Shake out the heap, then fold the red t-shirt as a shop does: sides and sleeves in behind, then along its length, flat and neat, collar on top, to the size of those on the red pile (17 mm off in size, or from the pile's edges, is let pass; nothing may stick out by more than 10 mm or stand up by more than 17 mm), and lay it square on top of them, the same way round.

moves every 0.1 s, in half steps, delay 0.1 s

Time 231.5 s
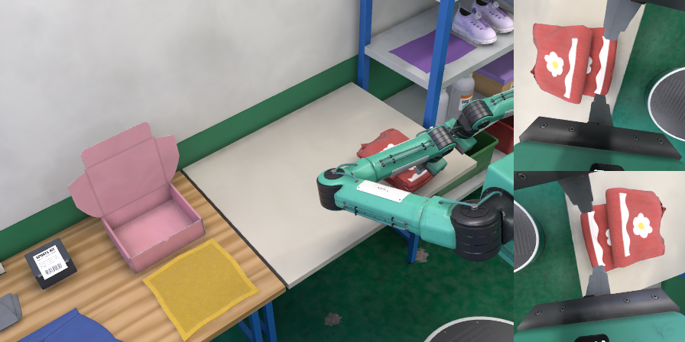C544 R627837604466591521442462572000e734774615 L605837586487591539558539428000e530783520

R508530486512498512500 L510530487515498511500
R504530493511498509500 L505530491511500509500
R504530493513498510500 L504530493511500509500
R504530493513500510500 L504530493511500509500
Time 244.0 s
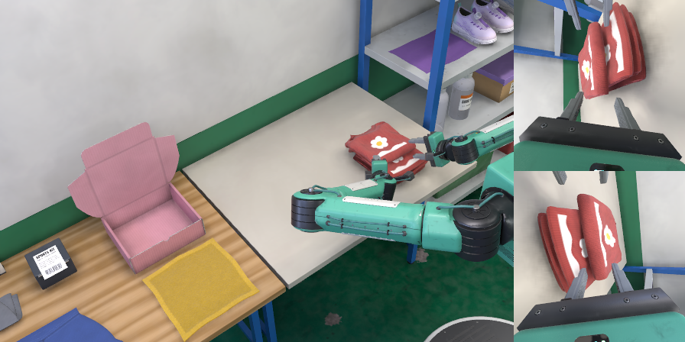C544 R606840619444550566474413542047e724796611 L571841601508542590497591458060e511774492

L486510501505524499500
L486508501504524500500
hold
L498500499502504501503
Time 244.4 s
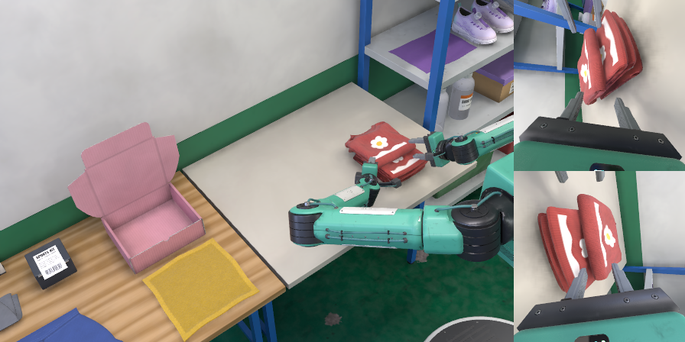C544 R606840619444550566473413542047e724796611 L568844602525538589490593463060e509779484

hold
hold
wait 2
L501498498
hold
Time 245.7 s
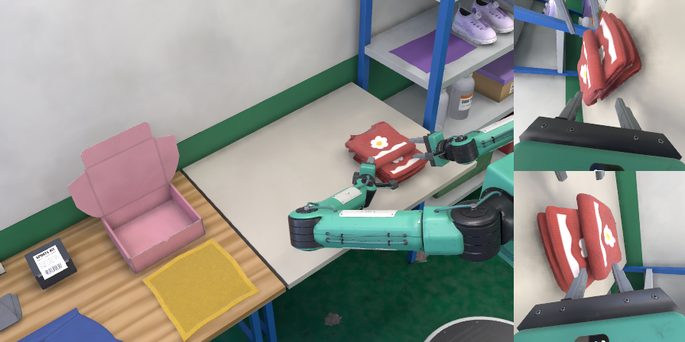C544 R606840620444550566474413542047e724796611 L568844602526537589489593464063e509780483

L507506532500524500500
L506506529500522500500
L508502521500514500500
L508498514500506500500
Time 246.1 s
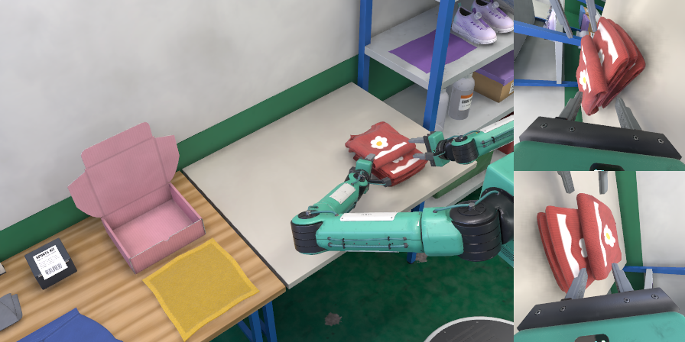C544 R606840620444550566473413542047e724796611 L569846609540538583484593466063e511787485

L509496512500504500500
L511498513500504500500
L511498513
L509496512500502500500
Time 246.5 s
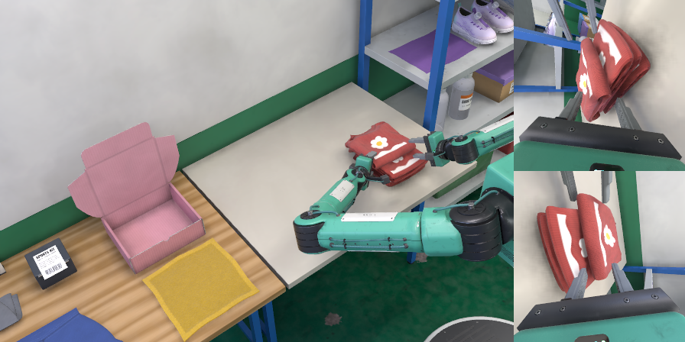C544 R606840620444550566474413542047e724796611 L571846612544538582482593467063e513789488

L506492506
L503486502
L501484498
L501486498
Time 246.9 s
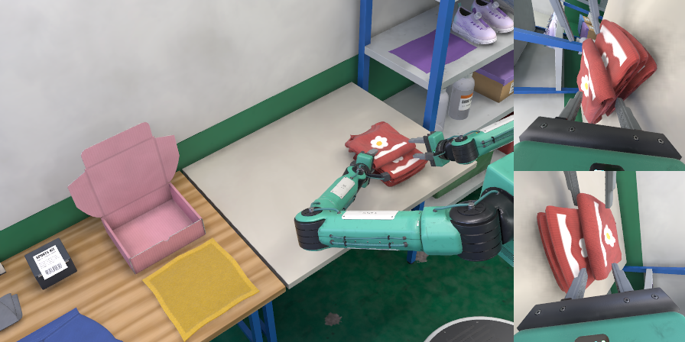C544 R606840620444550566474413542047e724796611 L572844614545538581482593467063e513787490

L503486499
L503484499
L503484499
L502484501
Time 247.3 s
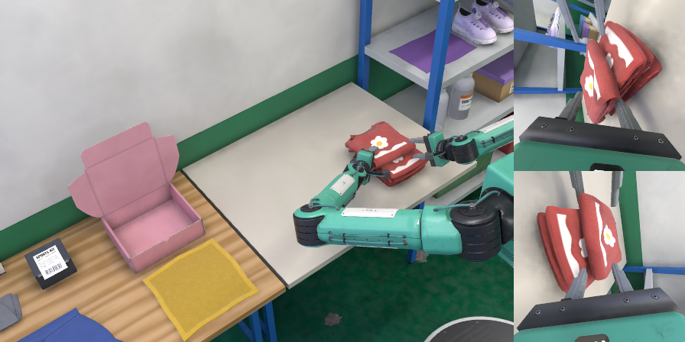C544 R606840620444550566474413542047e724796611 L572842614545538581482593467063e512785490

L503484502
L504484500
hold
hold
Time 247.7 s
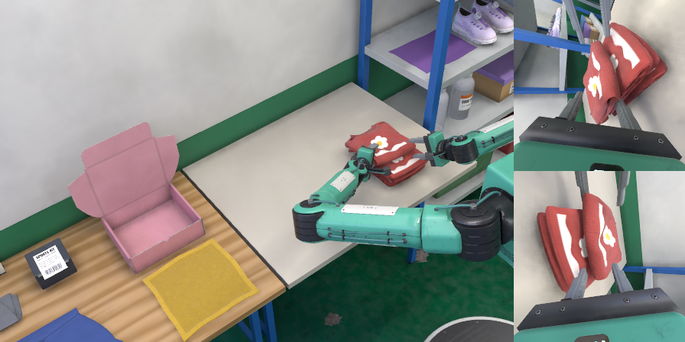C544 R606840620444550566474413542047e724796611 L572839614544538581482593467063e512781491

L501498498
hold
hold
L505498503503500499500
L508498510
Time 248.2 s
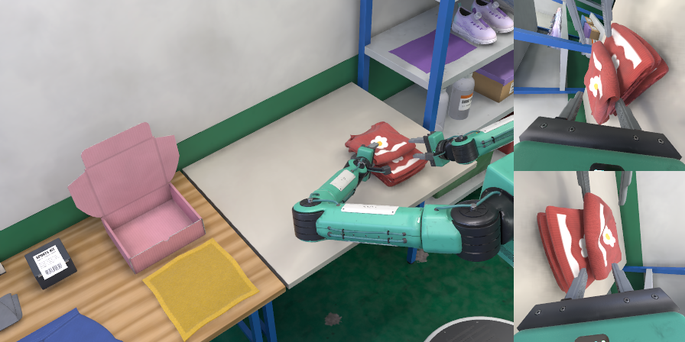C544 R606840620444550566474413542047e724796611 L572838614545538581482593467063e512781491

L509498512503500499500
L506496513
L507498511503500499500
L507498511
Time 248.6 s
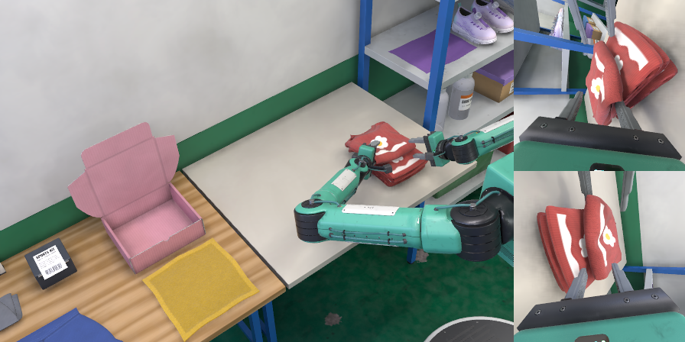C544 R606840620444550566474413542047e724796611 L574838618545535582483594469063e514784493

L507498511501500498500
L507496511503500499500
L506498506
hold
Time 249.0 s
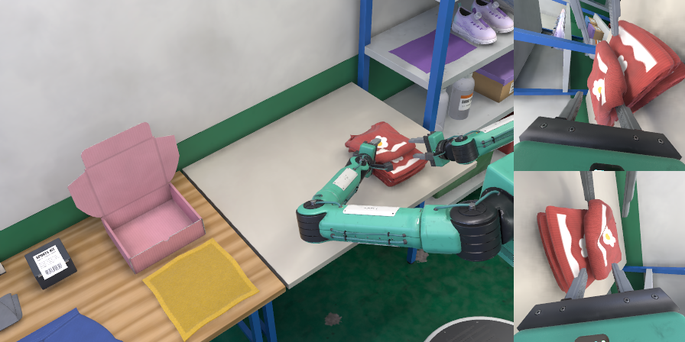C544 R606840620444550566474413542047e724796611 L575838620545534582483594470063e515786494

hold
hold
L500502496500500500491
L499506495500500500480
L499508495
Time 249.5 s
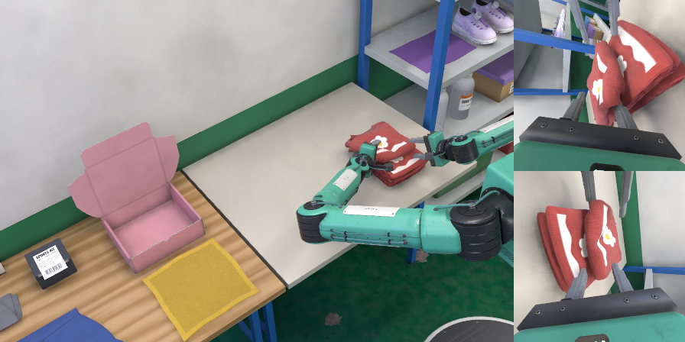C544 R606840620444550566474413542047e724796611 L575839620545534582483594470045e515787494

L499508495500500500489
L500510493
L500510493500500500490
L499508495
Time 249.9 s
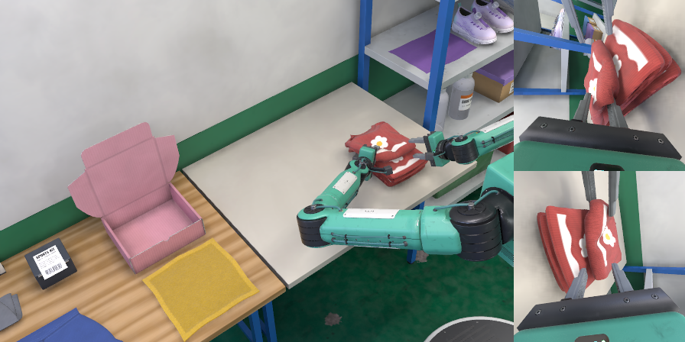C544 R606840620444550566474413542047e724796611 L575841619545534582484594470023e515789493

L499506495500500500490
L499508495
L499508495500500500494
L499508495500500500494
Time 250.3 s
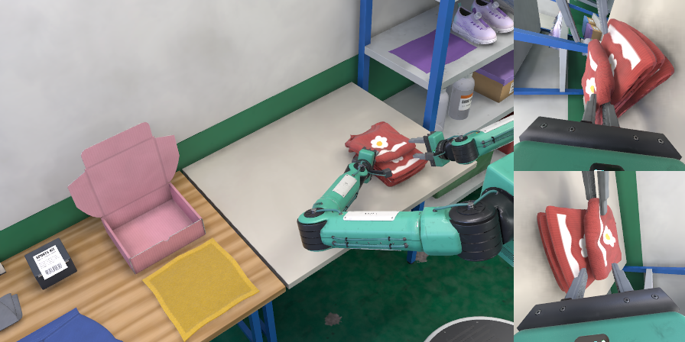C544 R606840620444550566474413542047e724796611 L574844618545534582484594470007e515791492

L499508495
hold
hold
hold
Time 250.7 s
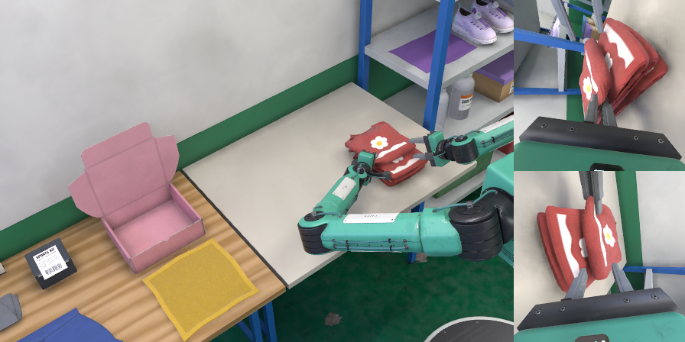C544 R606840620444550566474413542047e724796611 L574845617545534582484594470007e516794491

hold
L502492497
L502486497503500499500
L500482496
L500484496503500499500
L499480497
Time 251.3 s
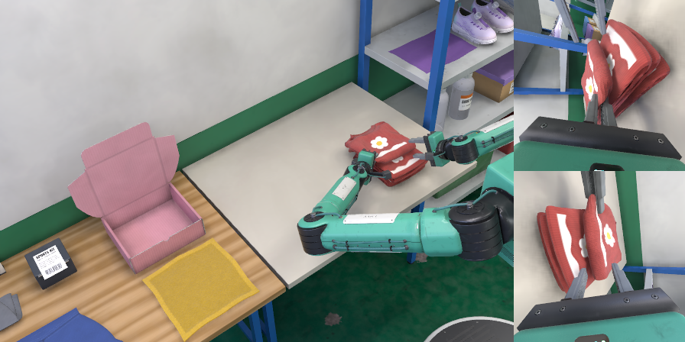C544 R606840620444550566474413542047e724796611 L574843617545533583484594471007e515793490

L500484496501500498500
L500482496504500498500
L500484496
hold
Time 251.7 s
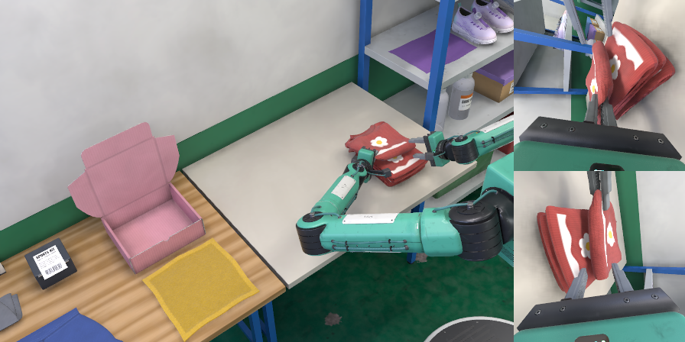C544 R606840620444550566474413542047e724796611 L574840616546531583485595473007e515793488

hold
L504498498
hold
hold
hold
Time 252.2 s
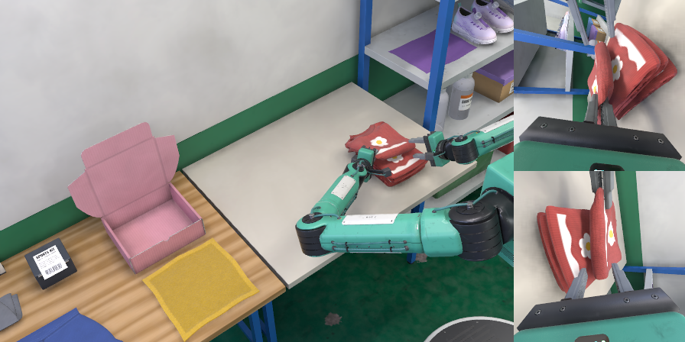C544 R606840620444550566474413542047e724796611 L574839616546531583485595473007e514792488

R501498498500500500505 L501496498
R499496497502502501500 L504492498505500496500
R495494497506502501508 L504488498510500494500
R493494496506502501500 L504488498513500494500
R495494497506502501512 L502484497513500494500
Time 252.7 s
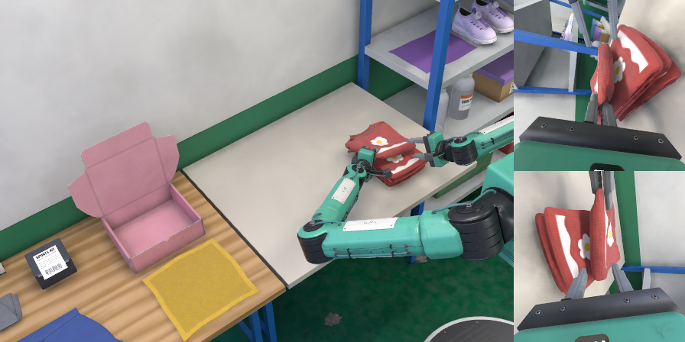C544 R605840620444548568474412540047e723796611 L574837616547526585488597477007e515797486

R494494499506502501500 L504486498513500494500
R494494499506504501504 L504484498513500494500
R494494499508504502500 L503486495513500494500e533564480
R495494497508502502504 L502486497513500494500e536562482
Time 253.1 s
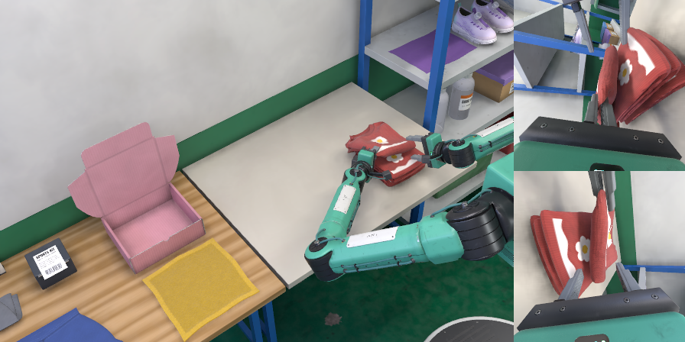C544 R604839620445543572476410536063e720798610 L574834616548514587493599488007e522812479

R495496497506502501500 L504486498511500493500
R496494500506502501503 L502484497513500494500
R497496498506502501500 L502486497513500494500
R495496497506502501500 L505488496511500493500
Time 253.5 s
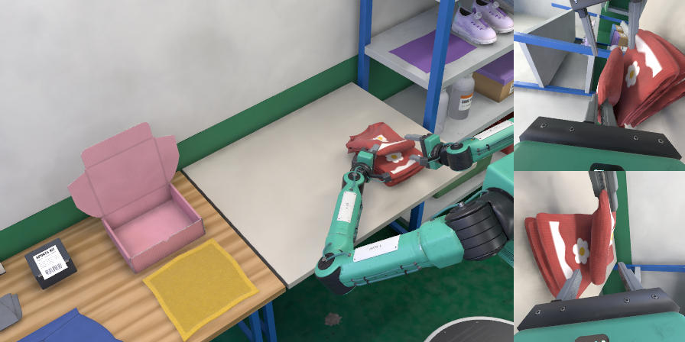C544 R602838620446540574478408533070e718799610 L575832615548505587497600495007e527820477

R497496498504502500500 L502490497507500495500
hold
hold
hold
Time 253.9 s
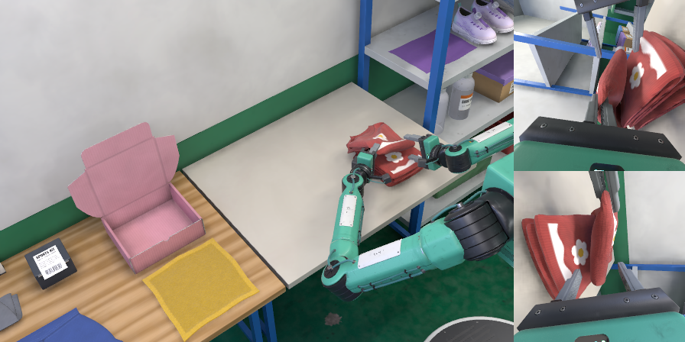C544 R602838619446538576478407531070e717800610 L575831615548500587500600500007e531826475

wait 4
R495498501502500501503
R489498507
R486500508502500501500
R485498510503500502500
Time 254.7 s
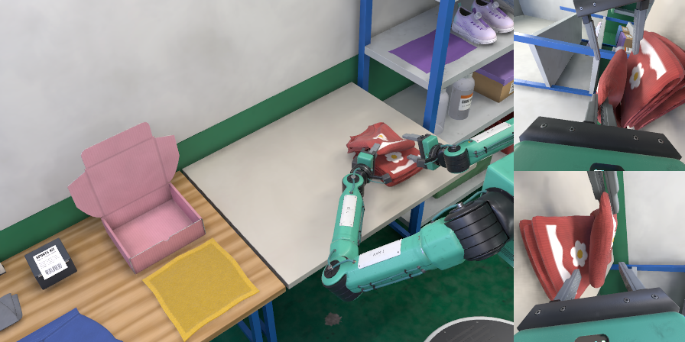C544 R600838620446537576478407530073e716800610 L575831615548500587500600500007e531826475

R486498508
R486498508503500502500
R489498510502500501503
R492498509
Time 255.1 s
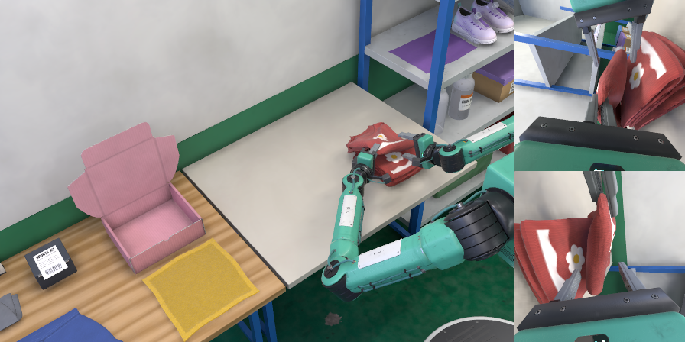C544 R597838622446535577480406528073e713801610 L575831615548500587500600500007e531826475

R494498510e493490505
R496498511
R495498513
R493498512
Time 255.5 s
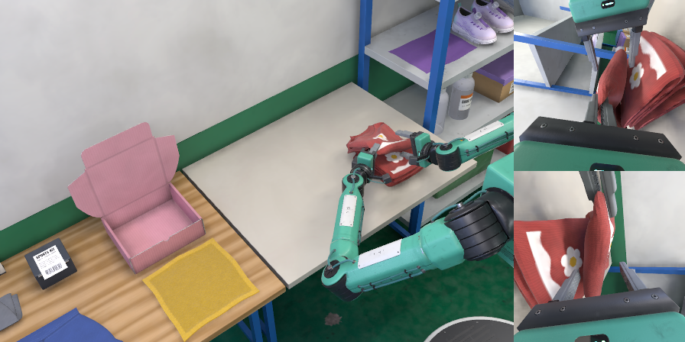C544 R595838625446535577480406528076e712800610 L575831615548500587500600500007e531825475

R494498510
R494496510
R494496510
R494498510
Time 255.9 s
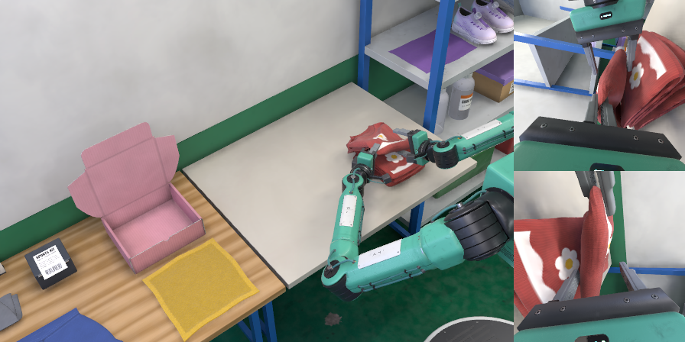C544 R593838628446535577480406528076e711799610 L575831615548500587500600500007e531826475

hold
hold
hold
hold
hold
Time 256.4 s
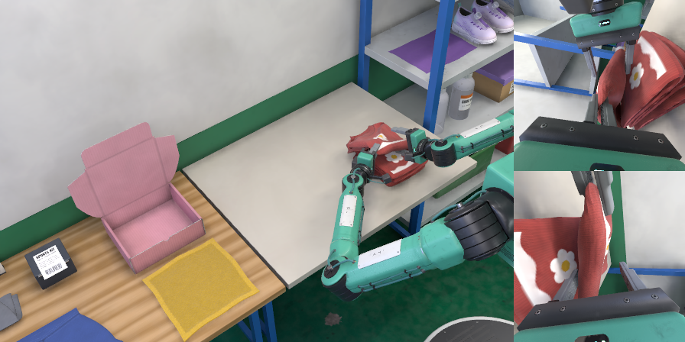C544 R593838630446535577480406528076e710799610 L575831615549500587500600500007e531826475

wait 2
R500494500 L501500498
R500490504 L501502498499500502500
R500488504 L501502498
R500488504 L501502498497500501500
R498488503 L503502499497500501500
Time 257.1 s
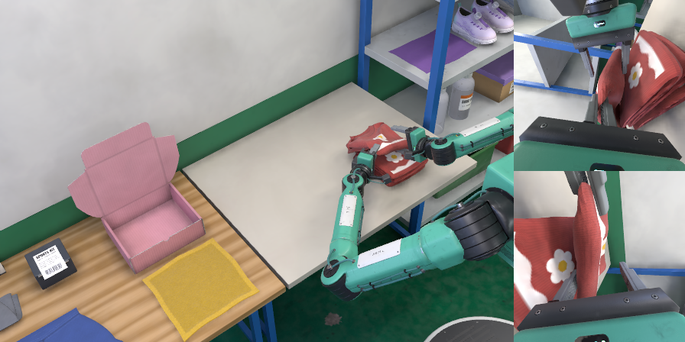C544 R592837630446535577480406528076e710798611 L575831615548501587499600499007e531825475

R500488504500500500490 L501500498
L501502498499500502500
R503496499500500500492 L501504498496500502500
R501498498498500499500 L503504499
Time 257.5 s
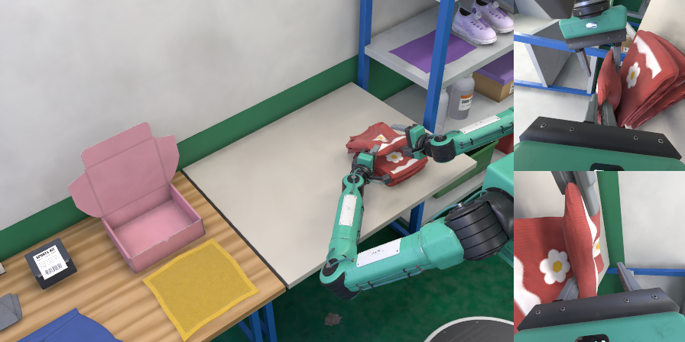C544 R592835631446535576480406528066e710797611 L575832615548503587499600497007e530824476

R503498499498500499491 L501502498
R503498499498500499500 L501504498499500502500
R503498499498500499491 L501504498
R503498499498500499500 L503504499497500501500
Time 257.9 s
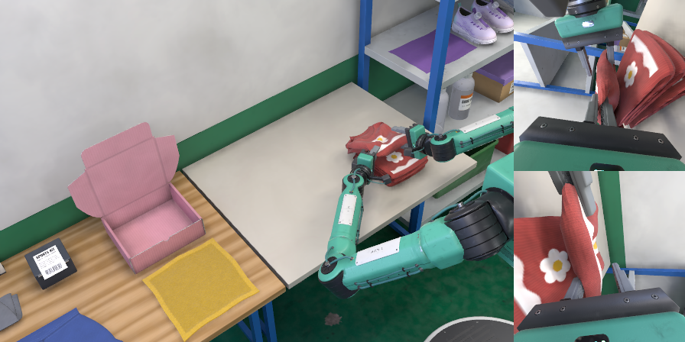C544 R592835632446536576479407529049e710797611 L575834615548505587497600496007e529823476

R503498499498500499490 L503504499497500501500
R502500497498500499500 L501500498
R503504495498500499490 L501500498499500502500
R506506494498500499500 L501500498
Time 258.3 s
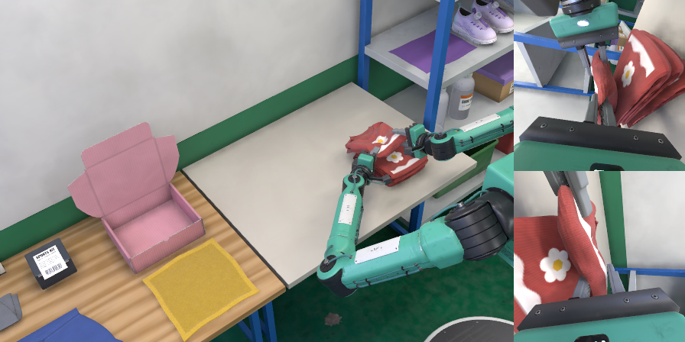C544 R592835632446538576478407531030e711797612 L575835615548507587497600494007e528822476

R505504496498500499490 L501500498
R505504496498500499500 L501502498
R505504496498500499494 L501500498497500501500
R505504496498500499494 L501500498
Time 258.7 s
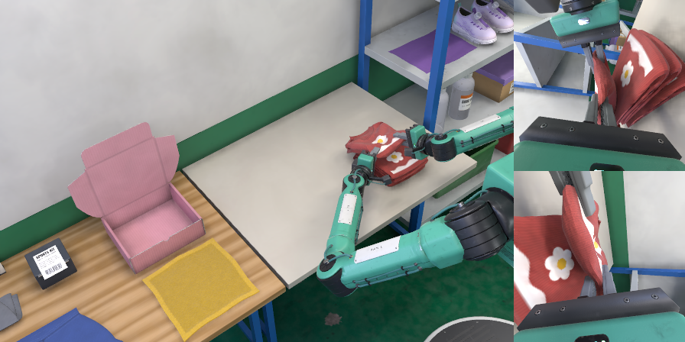C544 R593837631447539575477408532011e711797611 L575835615548507587496600494007e528822476

R503502495498500499500 L501500498
R502502497
hold
hold
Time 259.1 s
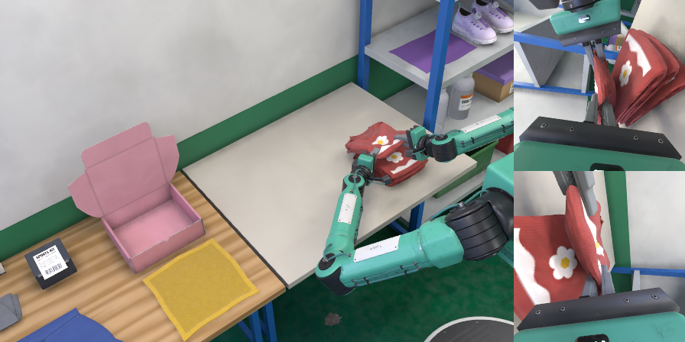C544 R594838630447541574476409533008e711797611 L575836615548509587496600492007e527821477

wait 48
R507498495 L505498496
R511498493 L509500493
R512500491 L511502493499500502500
R511500493 L511502493
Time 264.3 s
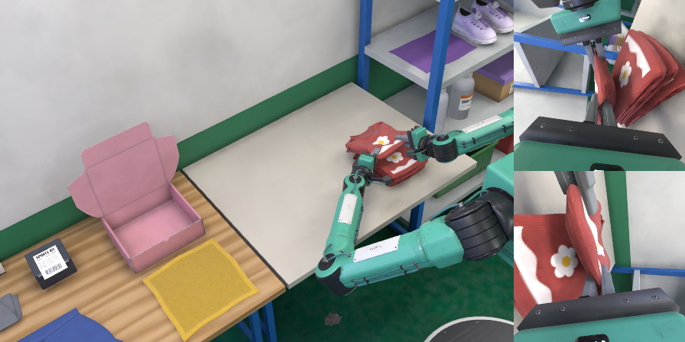C544 R595838630447541574476409533008e712797611 L575836615548509587496600492007e527821476

R511500493502502501500 L510500492
R511500490e502498501 L510500492
R511502490 L511500493497500501500
R511500493 L511500493
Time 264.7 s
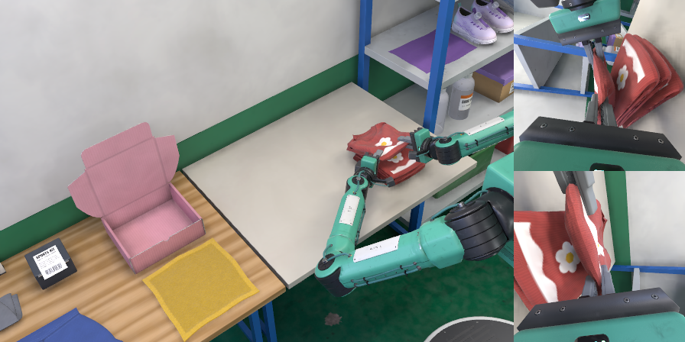C544 R597838628447540575477408532008e714797611 L578837613548510587495600491007e526819476

R511500493 L510500492
R511500493 L510502492499502502500
R512500491502500501500 L510502492
R511500493 L511500493
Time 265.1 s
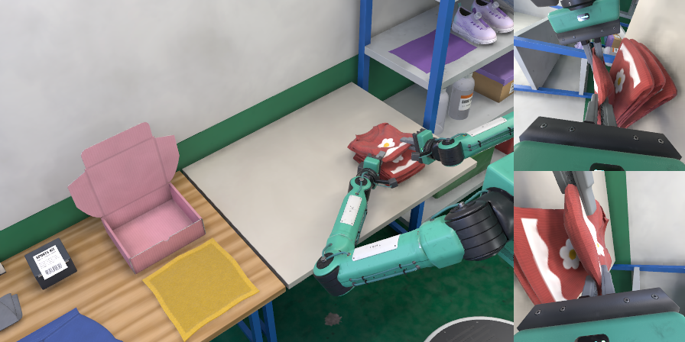C544 R599839627447540575477408532008e715798611 L579838612549511587495599490007e525819476

R511500493 L511500493
R511500493 L510500492
R510500492502502501500 L510502492497500501500
R510498492 L511502493
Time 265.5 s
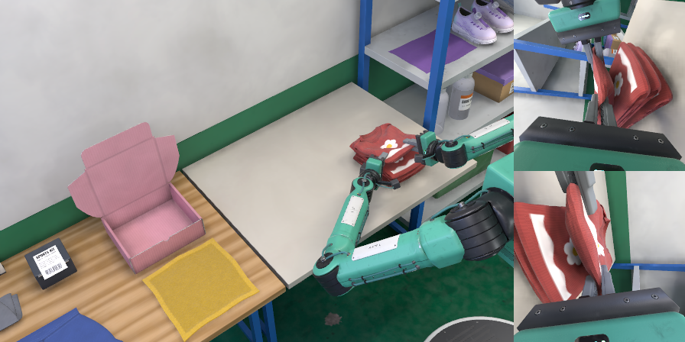C544 R601839625447539576478408532008e717798610 L581838610549511586494599490007e525819475

R511500490 L511500493
R512500491 L511500493499502502500
R512500491 L510500492
R511500493502500501500 L509500493
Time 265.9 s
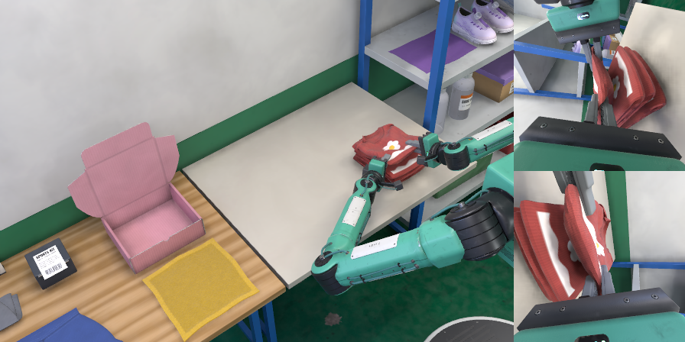C544 R603839624448538576478408531008e718799610 L583839609549513586494599488007e524817475

hold
L504498498
hold
L501498498
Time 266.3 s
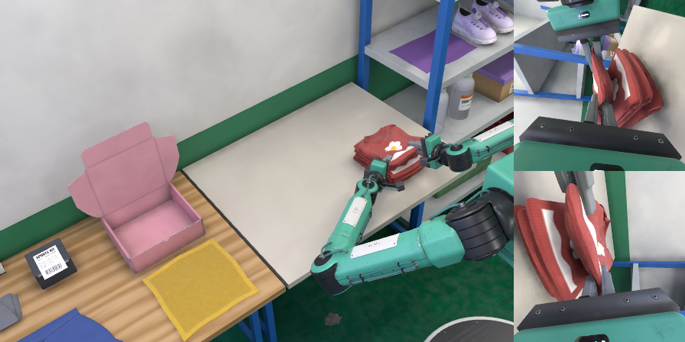C544 R604840623448538577479407531008e719800610 L585839608549513586493599488007e524817475

hold
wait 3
R502500497 L504500498496500502500
R505504496 L505502496494500503500
R505506496 L505504496494500503500
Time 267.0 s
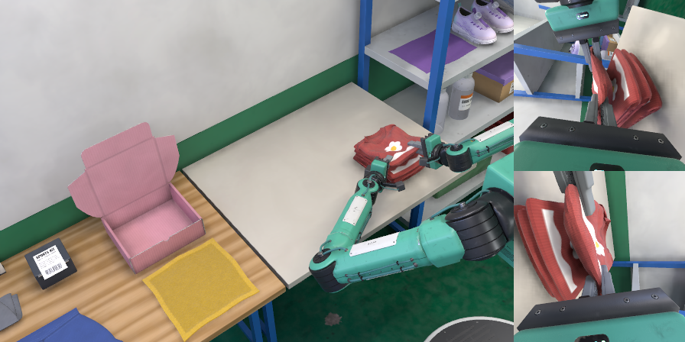C544 R604840623448538577479407531008e719800610 L585839608549515586492599487007e523815476

R505504496502500501500 L505506496493500505500
R505504496 L503504495493500505500
R505504496 L503502495493500505500
R505504496502500501500 L505504496493500505500
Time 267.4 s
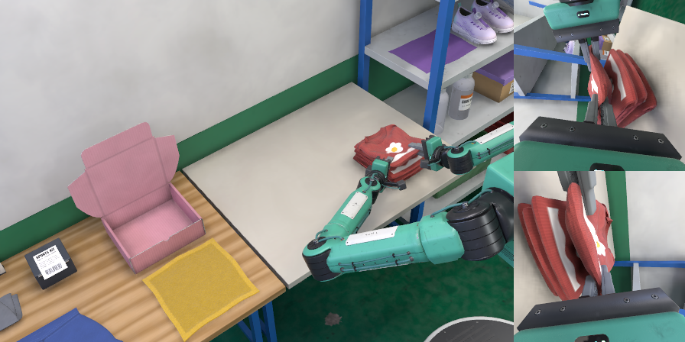C544 R605841622448537577479407530008e720801609 L585841607549522585490598481007e519807479

R505504496 L504504498493500505500
R505506496 L505506496494500503500
R503504495 L503504495494500503500
R503504495501500503500 L505504496493500505500
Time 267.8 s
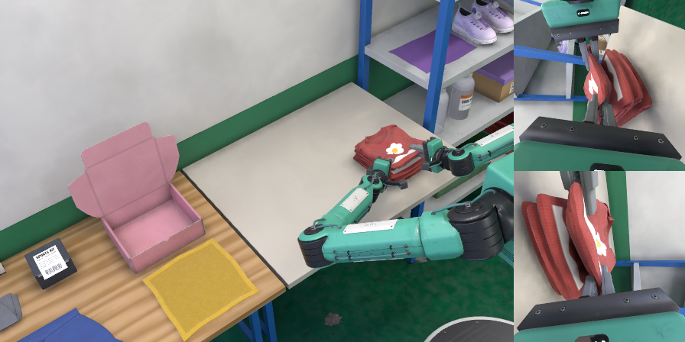C544 R606843622447536577479407529008e720802609 L586843607548527584487596476007e516799484

R505504496 L505504496493500505500
R505504496 L505504496493500505500
R505504496 L503504495493500505500
R503504495502500501500 L505504496493500505500
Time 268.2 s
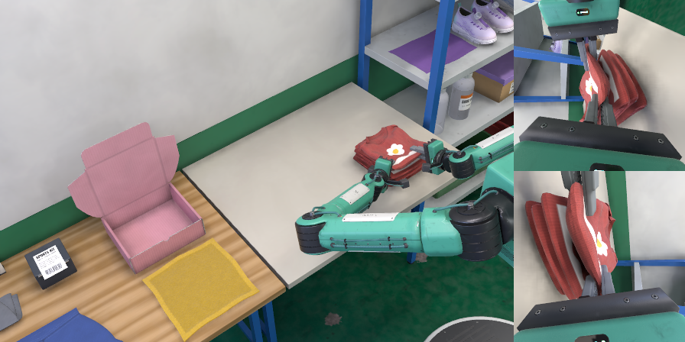C544 R606844621447535577480406529008e721803608 L586844606547533582483594471007e514791488

R505504496 L505504496494502503500
hold
L501500498497500501500
L501498498
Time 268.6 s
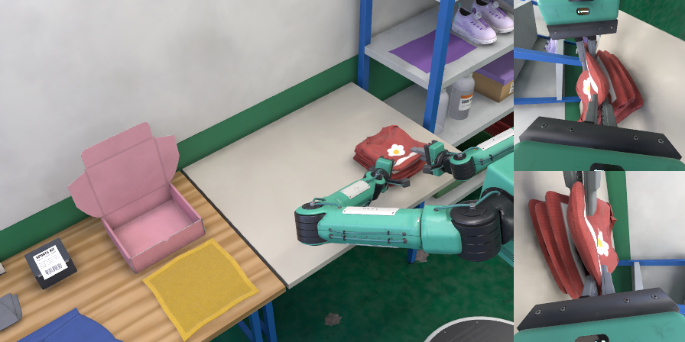C544 R607845621447535577481406529008e721804608 L587845606546537580482593468007e513785492

hold
hold
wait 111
R503498495 L503498495
R505498491 L505498491
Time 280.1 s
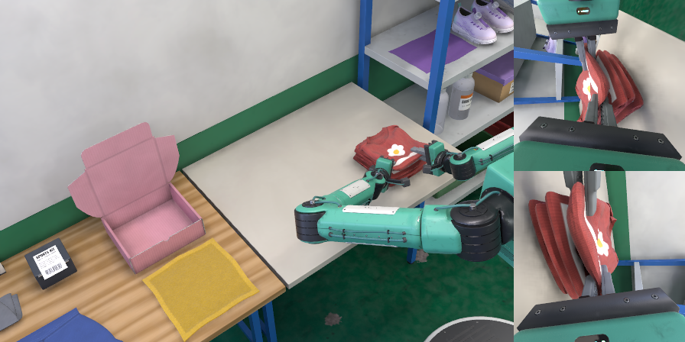C544 R607845621447535577481406529008e721804608 L587845606546538580482593467007e513784492

R507498492e498494503 L505498491
R507498492 L507498492
R504498493 L507498492
R505498491 L505498491
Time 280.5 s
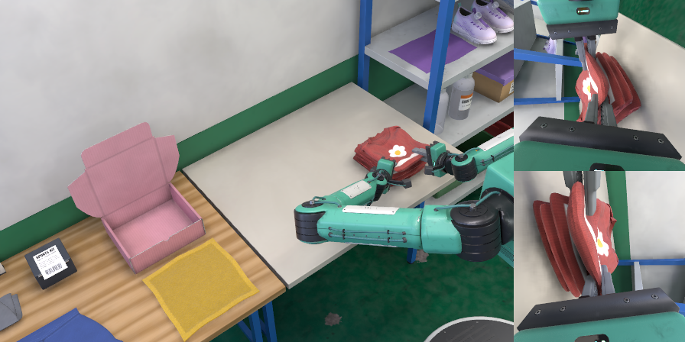C544 R608845619447535577481406529008e722803608 L588845604546538580482593467007e513784492

R505498491 L505498491
R507498492 L507498492
hold
hold
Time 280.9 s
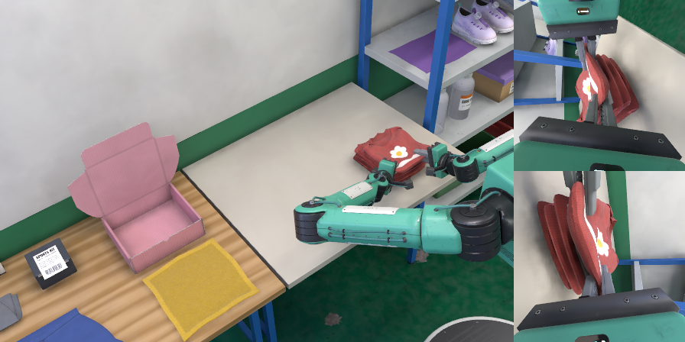C544 R609845618447535577481406529008e722803608 L589845603546538580482593467007e513784491

hold
R500496500
R500494500500500500504 L503496499500500500505
R500494500 L502494501
R500494500500500500508 L502492501500500500508
R499492502 L503492502
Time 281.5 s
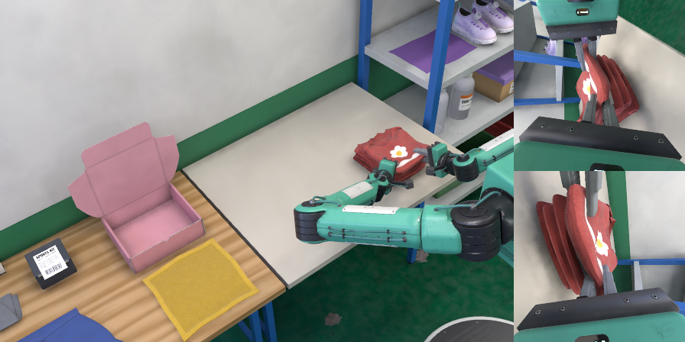C544 R609844618447535577481406529012e722803608 L589844603546538580482593467012e513783492

R499490502502500501508 L503490502502500501509
R499490502 L503490502
R500490500500500500508 L502490501500500500508
R500490500 L502490501
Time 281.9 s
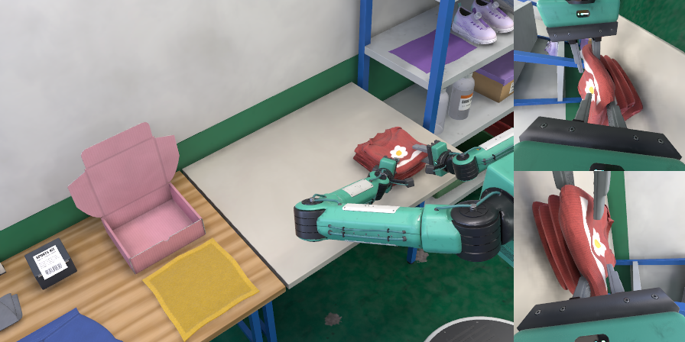C544 R608843619447534578481406528028e722803608 L589843604546537581481593468029e513782493

R499490502500500500508 L503490502500500500508
R499490502 L503490502
R500492500 L503490499
R504494493 L499494495
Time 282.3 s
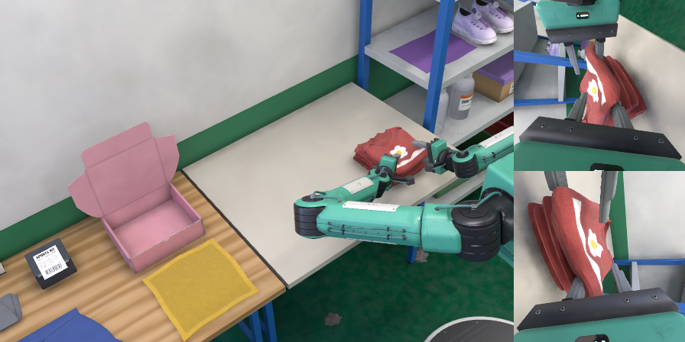C544 R608841619447534577481406528044e722802608 L590841604546537580482593468045e513780494

R507496488500500500503 L495496488500500500503
R511498485 L494498483
R512498484 L494498483
R512498484 L493498484
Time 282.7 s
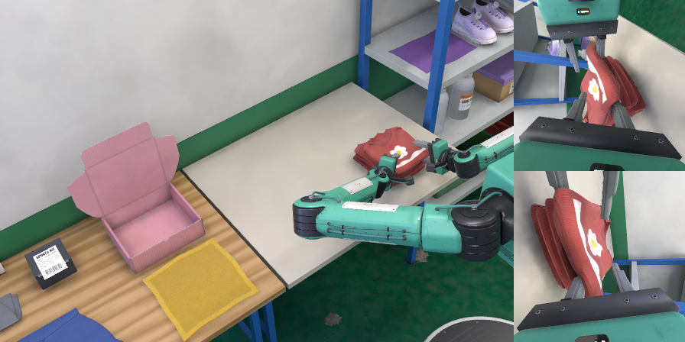C544 R609841618447535577481406529047e723802608 L589840603546537580482593467048e512779492

R511498485 L493496484
R511498485 L493496484
R511500485500500500503 L493498484500500500503
R513500482 L491498481
